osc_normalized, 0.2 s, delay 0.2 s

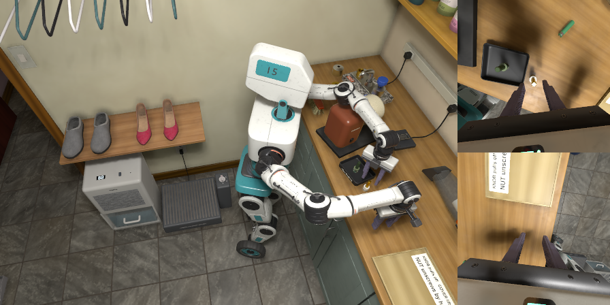R 520 -346 108, 0 0 -100, -92 -39 0, 47. L 490 -123 92, 5 -4 -100, 86 -51 7, 48. Base. Camera 104 -977 1310, -17 57 -80, 97 23 -5

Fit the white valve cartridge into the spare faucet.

[0.000, 0.000, 0.000, 0.000, 0.000, 0.000, 0.27, 0.003, -0.001, -0.088, 0.000, 0.000, 0.000, 0.25, 0.000, 0.000, 0.000]
